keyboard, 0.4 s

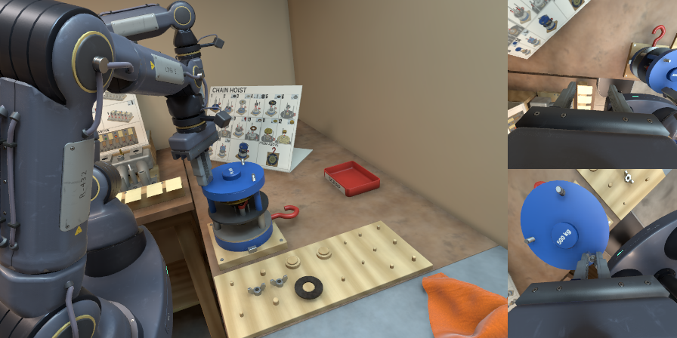R -164 323 629, 0 100 0, -43 0 -90, 14. L -189 212 893, 0 100 0, 28 0 -96, 62. Base. Camera 525, -7 45 89, 99 16 0

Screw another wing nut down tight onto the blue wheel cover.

R> d1 e16 x14
